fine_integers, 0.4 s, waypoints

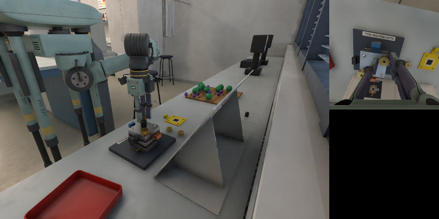R 578 26 113, 0 0 -100, -15 99 0, 29. Base. Camera 953 -372 386, -52 75 -42, 82 57 -1
57811,2641,11299,2382,-31301,15,2939,0,0,0

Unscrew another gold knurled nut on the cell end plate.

57815,2683,11363,-8594,-30195,21,2144,-18,-22,1
